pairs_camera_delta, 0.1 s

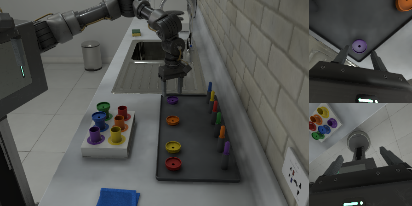R -383 -83 700, 2 87 49, -40 46 -80, 110. L 75 -47 1201, 1 87 49, -89 23 -39, 65. Base. Camera 606, -2 -87 -49

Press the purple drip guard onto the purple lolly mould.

R: position x=+0 y=+0 z=+0 | L: position x=+3 y=+6 z=+4 rotation rx=+0.2 ry=+0.1 rz=-0.3 | base forward=+0 left=+0 turn_left=+0.0
